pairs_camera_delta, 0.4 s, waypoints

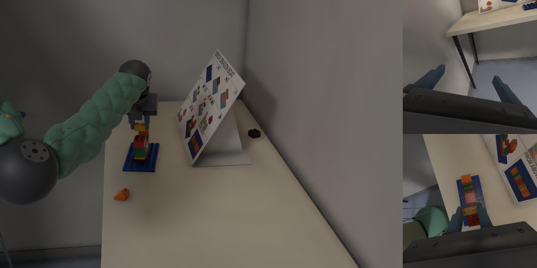R -182 -28 1463, -3 60 80, 100 3 2, 31. L -645 -26 1766, 83 20 52, 21 75 -62, 110. Base. Camera 1471, 3 -92 -40

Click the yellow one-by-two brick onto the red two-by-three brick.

R: position x=+1 y=+8 z=+1 grip=-31 | L: position x=+0 y=+0 z=+1 | base forward=+0 left=+0 turn_left=+0.0
